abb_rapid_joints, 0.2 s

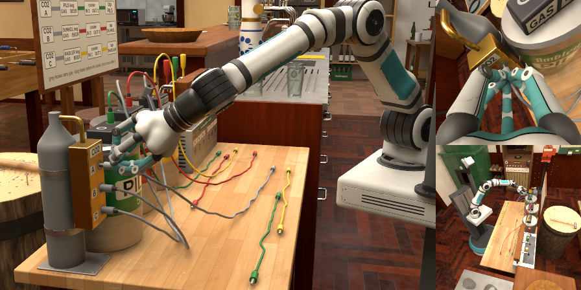R joints -70 35 78 121 -43 85, 456 664 235, 73 31 -61, -57 -22 -80, 9, tips 0 -12 143, 9 -3 143, 10 9 144, -10 9 144, -9 -3 143. Torso joints 513. Base. Camera -281 1355 547, 56 -79 -27, -82 -58 0
MoveAbsJ [-70.0,34.6,77.9,121.1,-42.9,85.0], vmax, fine, tool0;
g_MoveTo 9.5;
Set_thumb [0.0,-11.7,142.6];
Set_index [8.5,-2.9,142.5];
Set_middle [10.0,8.7,144.4];
Set_ring [-10.2,8.5,144.5];
Set_little [-8.7,-3.4,142.7];
Set_torso [512.6];
Set_base [0.0,0.0,0.0];

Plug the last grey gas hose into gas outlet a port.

MoveAbsJ [-69.4,35.9,76.3,120.3,-42.5,84.9], vmax, fine, tool0;
g_MoveTo 0.0;
Set_thumb [0.0,2.2,133.7];
Set_index [-13.0,4.2,126.0];
Set_middle [-8.6,-11.8,124.9];
Set_ring [8.8,-12.0,125.0];
Set_little [12.8,4.7,125.7];
Set_base [0.1,0.0,0.0];
